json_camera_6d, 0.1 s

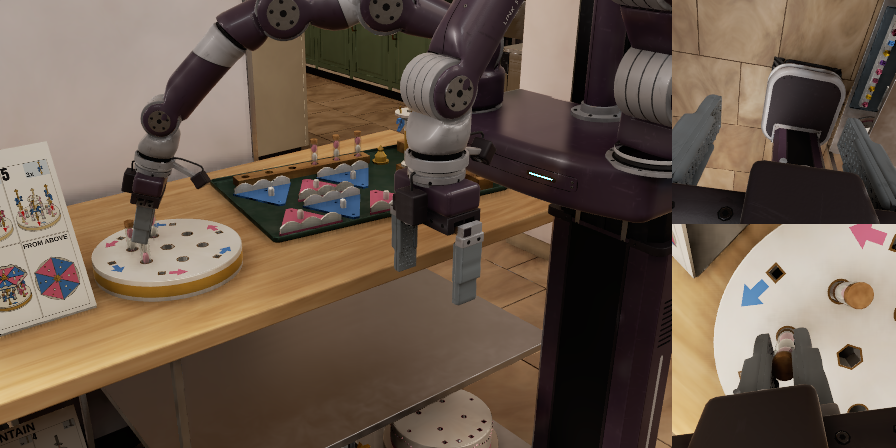R -350 17 1412, -25 90 36, -7 -39 92, 17. L 114 60 919, 2 92 40, -56 -32 76, 94. Base. Camera 1466, -2 -92 -40
{"right": {"position": [-0.350, 0.017, 1.412], "rotation": [-0.966, -0.204, -0.157, -0.067, -0.390, 0.919], "gripper": 0.017}, "left": {"position": [0.114, 0.060, 0.919], "rotation": [-0.825, 0.244, -0.510, -0.565, -0.315, 0.763], "gripper": 0.094}, "base": [0.000, 0.000, 0.000]}

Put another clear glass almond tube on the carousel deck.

{"right": {"position": [-0.349, 0.022, 1.414], "rotation": [-0.966, -0.204, -0.157, -0.067, -0.390, 0.919], "gripper": 0.010}, "left": {"position": [0.114, 0.060, 0.919], "rotation": [-0.825, 0.243, -0.511, -0.565, -0.316, 0.762], "gripper": 0.094}, "base": [0.000, 0.000, 0.000]}
